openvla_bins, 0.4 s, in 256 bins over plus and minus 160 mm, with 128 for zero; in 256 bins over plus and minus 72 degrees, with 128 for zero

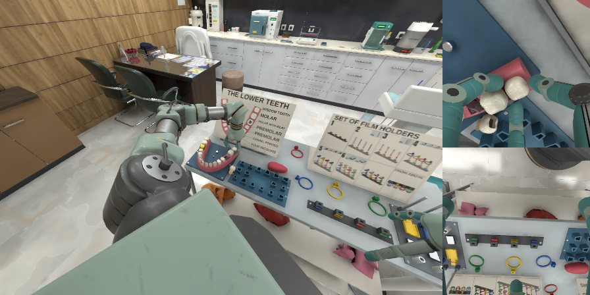R 405 228 322, 0 69 72, -58 -59 57, 142, tips 0 -82 147, 71 41 147, -71 41 147. L 73 3 821, 0 69 72, 63 -56 54, 34, tips 0 25 147, 22 -13 147, -21 -13 147. Base. Head 54 46. Camera 646, 0 -69 -72

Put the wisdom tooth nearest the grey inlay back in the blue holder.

128 128 128 128 128 128 255 128 128 128 128 128 128 128 128 128 128 128 127 128 128 128 62 128 128 128 128 128 128 128 128 128 128 128 128 128 128
